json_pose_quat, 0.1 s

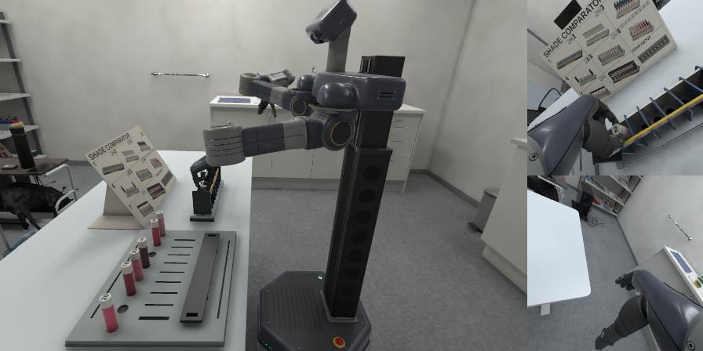R 222 -672 265, 0 0 -100, 77 -64 0, 96, tips 15 -12 123, 21 106 124, 4 106 125, -13 107 122, -28 104 102. L 475 13 109, -2 0 -100, -100 0 2, 8, tips 16 -30 124, 16 -62 126, 7 -44 63, -10 -43 56, -22 -41 51. Base. Camera 288 955 550, -3 -92 -38, -100 2 4
{"right": {"position": [0.222, -0.672, 0.265], "rotation": [0.000, 0.907, 0.422, 0.001], "gripper": 0.096, "thumb": [0.015, -0.012, 0.123], "index": [0.021, 0.106, 0.124], "middle": [0.004, 0.106, 0.125], "ring": [-0.013, 0.107, 0.122], "little": [-0.028, 0.104, 0.102]}, "left": {"position": [0.475, 0.013, 0.109], "rotation": [0.010, 0.707, -0.707, -0.006], "gripper": 0.008, "thumb": [0.016, -0.030, 0.124], "index": [0.016, -0.062, 0.126], "middle": [0.007, -0.044, 0.063], "ring": [-0.010, -0.043, 0.056], "little": [-0.022, -0.041, 0.051]}, "base": [0.000, 0.000, 0.000]}

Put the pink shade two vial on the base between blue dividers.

{"left": {"position": [0.474, 0.013, 0.109], "gripper": 0.009, "thumb": [0.016, -0.028, 0.124], "index": [0.016, -0.062, 0.125], "middle": [0.007, -0.045, 0.063], "ring": [-0.011, -0.043, 0.056], "little": [-0.021, -0.041, 0.052]}}
